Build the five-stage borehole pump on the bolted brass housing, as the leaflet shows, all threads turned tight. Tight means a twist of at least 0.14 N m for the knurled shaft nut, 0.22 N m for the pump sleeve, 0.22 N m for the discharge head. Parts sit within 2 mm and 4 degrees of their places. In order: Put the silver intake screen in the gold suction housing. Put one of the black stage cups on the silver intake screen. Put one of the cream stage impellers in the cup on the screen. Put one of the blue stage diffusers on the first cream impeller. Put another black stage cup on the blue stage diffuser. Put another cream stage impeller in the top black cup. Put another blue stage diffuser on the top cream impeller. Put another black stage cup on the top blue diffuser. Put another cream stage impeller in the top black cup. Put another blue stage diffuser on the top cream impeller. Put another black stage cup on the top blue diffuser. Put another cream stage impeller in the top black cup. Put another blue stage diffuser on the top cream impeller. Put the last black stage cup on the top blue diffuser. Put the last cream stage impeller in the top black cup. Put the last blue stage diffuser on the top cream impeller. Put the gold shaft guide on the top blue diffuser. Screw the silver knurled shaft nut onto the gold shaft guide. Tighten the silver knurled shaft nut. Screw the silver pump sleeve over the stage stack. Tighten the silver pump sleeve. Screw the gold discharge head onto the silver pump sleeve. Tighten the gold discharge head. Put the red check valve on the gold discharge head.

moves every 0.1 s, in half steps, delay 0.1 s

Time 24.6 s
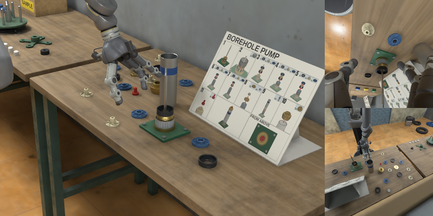C526 R475672637536591477554500584108t500429676i530625657m500561678r470621660e403524639

R425520571498494500500t500508500m500488500
R432522576500496500500t500509500m500488497
R438524579500496500500t500509500m500488491
R442524581500494502500t500509500m500487485
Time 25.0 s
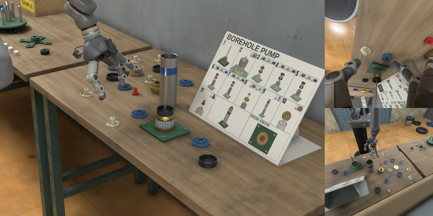C526 R458676653537590478551500586085t500438676i530625657m500546677r470621660e390526647

R445522584500494502500t500509499m500488485
R445522584500494502500t500509499m500490490
R445524582502496502500t500510495m500497496
R445526582502496502500t500512489m500497499
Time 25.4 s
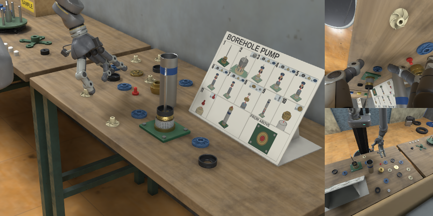C526 R446681671537591480547501588060t500448675i530625657m500531660r470621660e383532654

R448528576502496502500t500512486
R454530563502496502500t500513486
R466528545502496502500t500508495m500498500
R481524525t500499503i500497502m500495498r500502498
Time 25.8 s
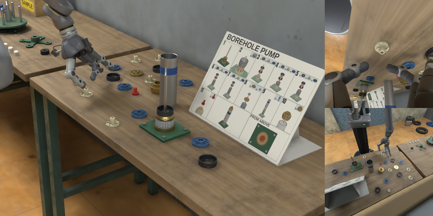C526 R435687687537591481545500589042t500464660i530625657m500530660r470621660e377539660

R491516511t500497502i500500499m500501500r500504497
Rt500500497i500501499m500501500
Rt500503495
Rt500504497
